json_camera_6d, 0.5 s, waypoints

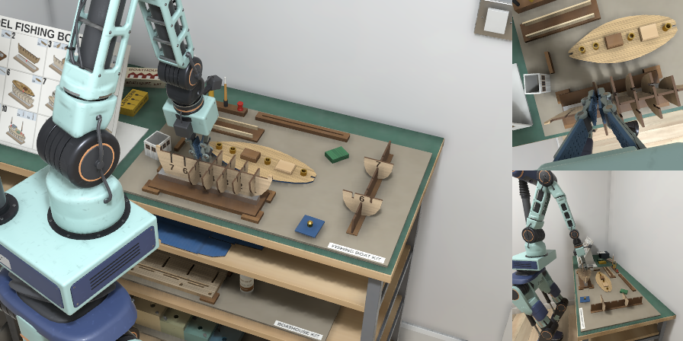R -118 -33 1799, 10 58 81, 92 25 -29, 5. Camera 2017, 0 -77 -64
{"arm": {"position": [-0.118, -0.033, 1.799], "rotation": [0.369, -0.778, 0.508, 0.924, 0.250, -0.289], "gripper": 0.005}}

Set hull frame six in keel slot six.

{"arm": {"position": [-0.118, -0.046, 1.788], "rotation": [0.370, -0.779, 0.507, 0.924, 0.251, -0.289], "gripper": 0.016}}
